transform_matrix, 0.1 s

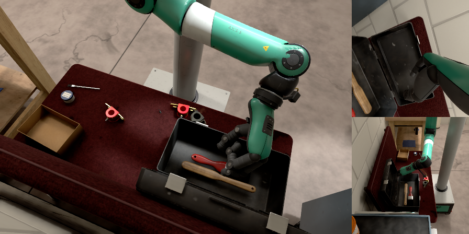R 313 249 282, 32 -49 -81, 92 37 14, 33, tips 22 22 153, 22 95 155, 9 54 93. Camera 543 188 844, -46 -15 -88, -36 93 2
matrix: -0.229 0.920 0.317 0.313 0.790 0.366 -0.492 0.249 -0.568 0.138 -0.811 0.282; gripper: 0.033; thumb: 0.022 0.022 0.153; index: 0.022 0.095 0.155; middle: 0.009 0.054 0.093

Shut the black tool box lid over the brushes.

matrix: -0.313 0.866 0.390 0.344 0.745 0.479 -0.465 0.254 -0.589 0.145 -0.795 0.323
